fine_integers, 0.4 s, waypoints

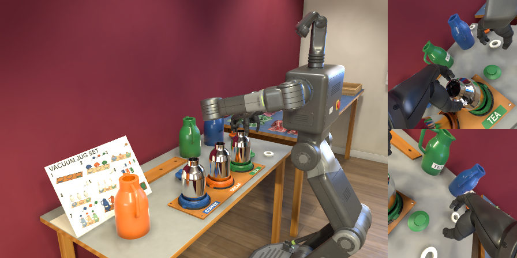R 400 -261 164, 0 0 -100, 100 0 0, 55, tips 15 12 124, 24 82 125, 6 82 126, -10 40 66, -21 39 59. L 365 -58 213, 0 0 -100, -97 26 0, 67, tips 15 -6 124, 24 -88 125, 7 -88 125, -10 -41 66, -22 -39 60. Base. Camera -417 1425 811, 56 -76 -33, -81 -59 -2
39999,-26107,16353,22172,22230,-42,5537,1497,1167,12447,2366,8163,12518,608,8244,12566,-952,4024,6572,-2146,3871,5923,36471,-5831,21347,19127,-24916,2,6685,1481,-576,12437,2421,-8771,12513,650,-8752,12539,-978,-4050,6614,-2153,-3875,5977,0,0,0

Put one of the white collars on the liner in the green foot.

44305,-31149,11664,22171,22227,-52,7395,1497,267,12447,2366,9163,12518,608,9144,12566,-956,4024,6575,-2128,3872,5935,37614,-2000,27325,19329,-24714,7,6676,1481,-609,12438,2418,-8792,12512,645,-8753,12539,-984,-4060,6539,-2135,-3875,5981,-3,10,2
